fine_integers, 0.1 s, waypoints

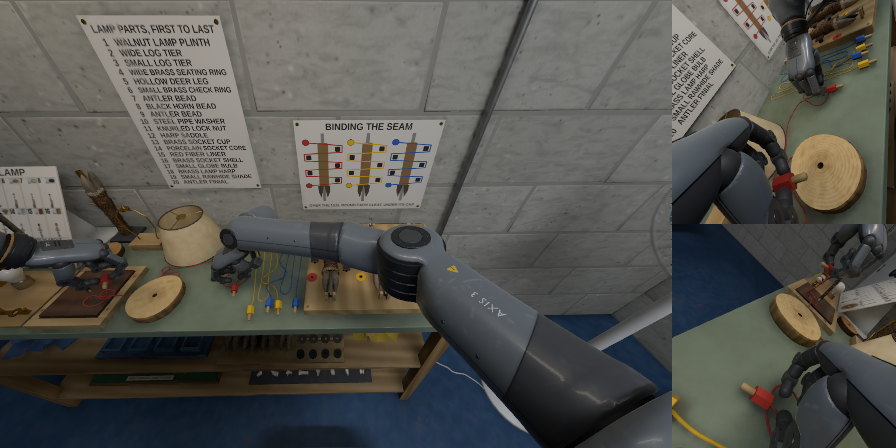R 524 284 757, 5 1 -100, -11 99 1, 4, tips 17 32 108, 25 61 109, 6 44 75, -13 40 67. L 452 528 855, 3 3 -100, -75 66 0, 4, tips 17 -30 107, 25 -58 109, 6 -44 67, -13 -41 59. Base. Head 0 40. Camera 135 0 1286, 77 0 -64, 0 -100 0
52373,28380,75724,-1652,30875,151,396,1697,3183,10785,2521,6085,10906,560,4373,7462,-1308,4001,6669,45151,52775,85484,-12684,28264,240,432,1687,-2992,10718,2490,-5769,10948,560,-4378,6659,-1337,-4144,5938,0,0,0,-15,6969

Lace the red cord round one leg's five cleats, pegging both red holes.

52373,28580,73924,-2191,30845,160,365,1731,3266,10798,2536,6158,10914,560,4396,7449,-1339,3979,6668,45088,52828,85548,-12723,28242,187,0,1817,-3298,10629,2490,-5370,10743,560,-4379,6649,-1320,-4047,6019,8,2,-8,-130,6973
